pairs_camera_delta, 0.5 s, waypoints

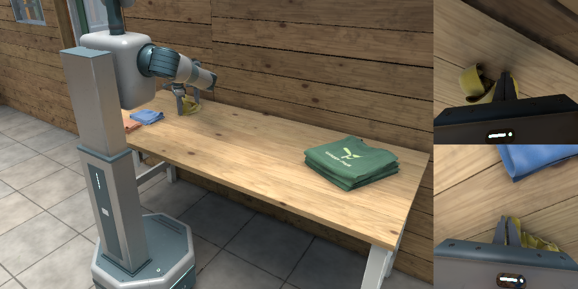R -229 -197 2151, 3 88 47, -37 -43 83, 5. L -131 -279 2298, 3 88 47, 100 -1 -5, 0. Base. Camera 1648, -3 -88 -47

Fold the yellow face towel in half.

R: position x=+0 y=+3 z=+2 rotation rx=+0.0 ry=+0.0 rz=+0.1 grip=+1 | L: position x=+18 y=+3 z=+1 rotation rx=+0.2 ry=+0.1 rz=+0.0 grip=+5 | base forward=+0 left=+0 turn_left=+0.0
